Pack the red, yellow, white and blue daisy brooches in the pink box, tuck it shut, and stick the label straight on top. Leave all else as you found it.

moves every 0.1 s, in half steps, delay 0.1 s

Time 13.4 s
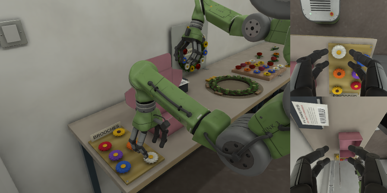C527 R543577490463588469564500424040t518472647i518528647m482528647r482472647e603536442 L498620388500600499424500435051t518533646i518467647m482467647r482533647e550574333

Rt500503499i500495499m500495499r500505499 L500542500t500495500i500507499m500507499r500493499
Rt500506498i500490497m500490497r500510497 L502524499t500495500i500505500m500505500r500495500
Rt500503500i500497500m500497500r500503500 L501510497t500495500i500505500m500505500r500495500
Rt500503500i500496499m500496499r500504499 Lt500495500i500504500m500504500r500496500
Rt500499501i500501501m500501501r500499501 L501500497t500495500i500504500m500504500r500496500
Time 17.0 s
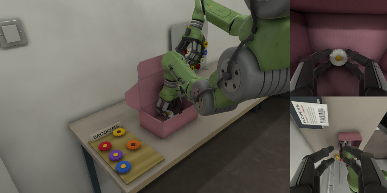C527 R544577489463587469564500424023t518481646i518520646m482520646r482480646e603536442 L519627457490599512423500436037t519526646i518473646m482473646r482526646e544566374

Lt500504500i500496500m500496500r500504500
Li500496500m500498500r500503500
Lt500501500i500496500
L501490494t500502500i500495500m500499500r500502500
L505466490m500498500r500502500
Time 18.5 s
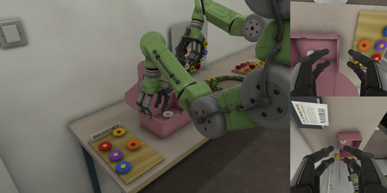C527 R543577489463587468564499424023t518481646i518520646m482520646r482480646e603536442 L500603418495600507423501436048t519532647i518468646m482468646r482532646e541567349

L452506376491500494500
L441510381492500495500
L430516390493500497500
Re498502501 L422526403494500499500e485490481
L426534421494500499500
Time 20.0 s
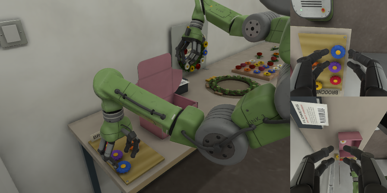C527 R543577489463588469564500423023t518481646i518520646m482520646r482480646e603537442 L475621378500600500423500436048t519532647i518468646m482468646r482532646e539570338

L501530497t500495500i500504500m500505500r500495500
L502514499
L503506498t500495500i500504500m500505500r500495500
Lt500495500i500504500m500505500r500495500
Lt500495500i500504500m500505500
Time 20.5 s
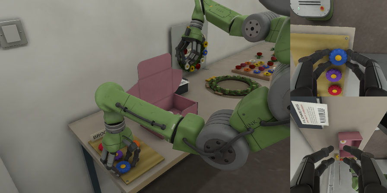C527 R543576489463588469564500424023t518481646i518520646m482520646r482480646e603537442 L475627378500600500423500436039t519527647i518471646m482473646r482527646e540572337

Lt500501500i500504500m500499500r500495500
L503494501t500499500i500501500m500501500r500499500
L509474511t500495498i500506499m500507498r500494498
L519450526t500492498i500508498m500511497r500492498
L535434551501500502500
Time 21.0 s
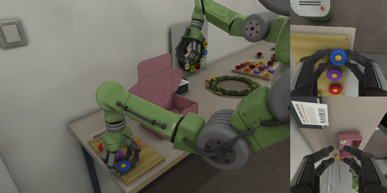C527 R543577489463588469564500424023t518481646i518520646m482520646r482480646e603537442 L475625379500600500423500436036t519525647i518473647m482474647r482524647e540571338

L549428573503500501500i500508498m500509498r500493498
L556436588503500501500
L557446597504500502500
L559458600507500503500
L562464601507500503500
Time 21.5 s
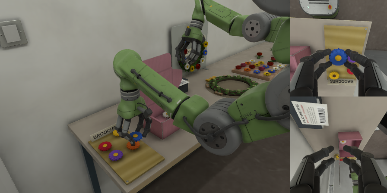C527 R543577489463588469564500424023t518481646i518520646m482520646r482480646e603537442 L489607401497600502423499436035t519524646i518474646m482475646r482523646e540567346

L566472600508500505500
L569480601508500505500
L566494600508500505500
L560510602508500505500
L546536594509500504500
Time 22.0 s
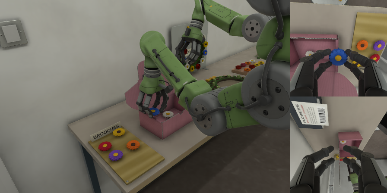C527 R544577489463588469564500424023t518481646i518520646m482520646r482480646e603537442 L505603428493599507424499435035t519524646i518474646m482475646r482523646e541566359

L526562583509500504500
L504582559507500503500
L491588539506500501500
L487576520
L489554509t500495499i500506499m500507499r500495499
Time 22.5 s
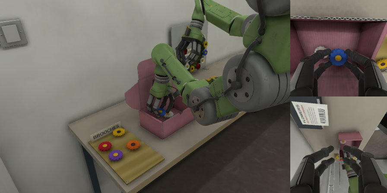C527 R544577489463588469564500423023t518481646i518520646m482520646r482480646e603537442 L509621446490599511424499435035t519524646i518474646m482475646r482523646e541568367

L491532501t500498500i500502500m500502500r500498500
R501498497 L496516498t500501500i500499500m500499500r500501500
L498506497t500501500i500499500m500499500r500501500
L499500498501500502500t500502500i500498500m500498500r500502500
Lt500503500i500497500m500498500r500502500
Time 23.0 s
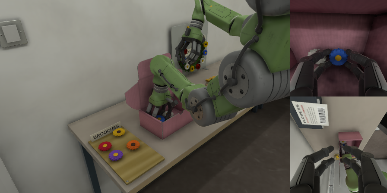C527 R544577489463587469564500424023t518481646i518520646m482520646r482480646e603537442 L508627447490599512424500435037t519525647i518472647m482473647r482524647e541568367

Lt500505500i500495500m500495500r500506500
Li500494500m500496500
Li500494500
Li500495500
hold
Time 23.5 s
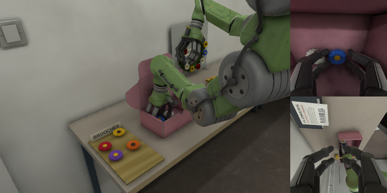C527 R543577489463587469564500424023t518481646i518520646m482520646r482480646e603537442 L508627447490599512424500435048t519531647i518467646m482469647r482530647e541568367

Lt499500500
L502490496t499501500i500497501m500499500r500502500
L507466493
L509436487i500501500r500501500
L506410475499500498500t500501500i500504500
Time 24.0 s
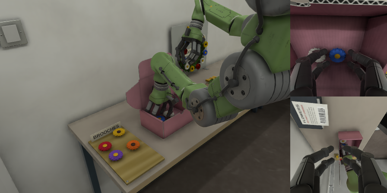C527 R543577489463587468564499424023t518481646i518520646m482520646r482480646e603537442 L509621446490599512424500435052t518531647i518463647m482468647r482532647e541568366

L492400458496500498500i500505500
L464412440494500494500
L435438428493500493500i500502500
L414466420491500494500
L402488417491500494500
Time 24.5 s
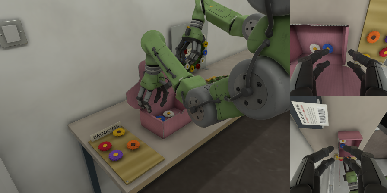C527 R544577489463587468564500424023t518481646i518520646m482520646r482480646e603536442 L498602431494599509423501436048t518532647i518468647m482468647r482532647e537564361

L396506419491500494500
L392514424491500494500
L389516430492500495500
L389520438493500497500
L390524447494500499500
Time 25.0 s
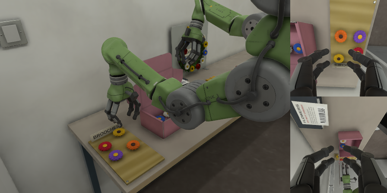C527 R543577489463587469564500423023t518481646i518520646m482520646r482480646e603537442 L470606412500600502423501436048t518532647i518468647m482468647r482532647e524561358

L405528459
L432534472498498501500
L464532485
L487518494
hold
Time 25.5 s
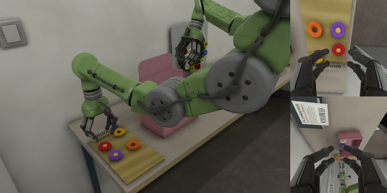C527 R543577489463588469564500423023t518481646i518520646m482520646r482480646e603537442 L454613406501600500424501435048t518532647i518468647m482468647r482532647e515559359

hold
hold
hold
L502528499
L504556500
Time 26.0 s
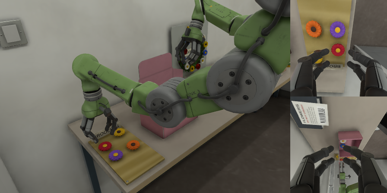C527 R543577489463588469564500424023t518481646i518520646m482520646r482480646e603537442 L454615406500600500424500435048t518532647i518468647m482468647r482532647e515560358

L506562501
L503548501t500497500i500503500m500503500r500497500
L502530499t500495500i500506500m500506500r500495500
L502514499t500495500r500495500
L502504499t500494500i500506500m500506500r500495500
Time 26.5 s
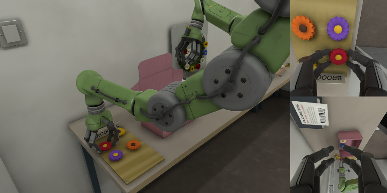C527 R543577489463588469564500424023t518481646i518520646m482520646r482480646e603537442 L454626406500600500424500435040t518528647i518472647m482472647r482528647e516562358

Lt500494500i500506500m500506500r500495500
Lt500500499i500501500m500506500r500495500
Lm500501500r500495500
L504496500t500495499i500506498m500505498r500496499
L518474503t500491498i500510497m500508497r500493497
L534448509t500493499i500508498m500507498r500495498
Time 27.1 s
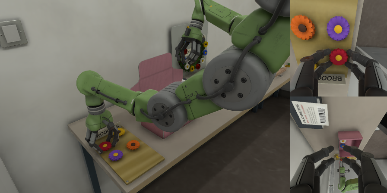C527 R543577489463588469564500424023t518481646i518520646m482520646r482480646e603537442 L455626406500600500424500435037t518527647i518473647m482476647r482524647e517563358

L563434521i500508498m500507498r500494498
L589432531t500493499i500509498m500507498
L602438542t500492498i500510498m500508498r500493498
L605444549m500509498r500492498
L606452556
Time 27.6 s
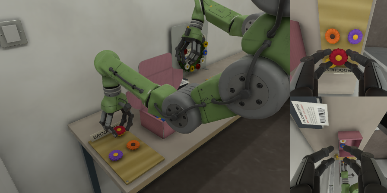C527 R543576489463588469564500424023t518481646i518520646m482520646r482480646e603536442 L475610414499600501424500435036t518526647i518474647m482476647r482524646e528564359

L605460561
L606472566r500493498
L607486567
L607504567t500494499i500509498m500507498r500494499
L605520564t500493498i500510497m500508497r500493498
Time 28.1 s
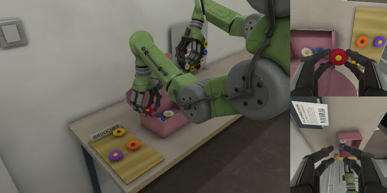C527 R543577489463588469564500424023t518481646i518520646m482520646r482480646e603537442 L502603431499600500424499435036t519526647i518474647m482476647r482524646e537563366

L599542558i500511497
L593560553m500508498
L576574542
L560578531
L537568517
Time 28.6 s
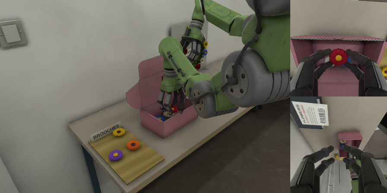C527 R544577489463588469564500424023t518481646i518520646m482520646r482480646e603537442 L526618445499600499424499435036t519526647i518474647m482476646r482524646e545566371

L519552507t500494499i500508499m500506499r500494499
L506532498t500498500i500503500m500502500r500498500
L501516497t500501500i500499500m500499500r500501500
Lt500501500m500499500r500501500
Lt500502500i500498500m500498500r500502500
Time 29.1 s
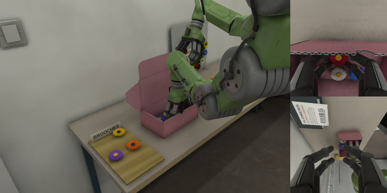C527 R543577489463587469564500424023t518481646i518520646m482520646r482480646e603537442 L530628447500600500424500435038t519527647i518473647m482475647r482525647e546567371

Lt500502500i500498500m500498500r500502500
Lt500505500i500496500m500495500r500505500
Lt500504500m500496500r500504500
Lt500502500m500496500
L500498496r500502500
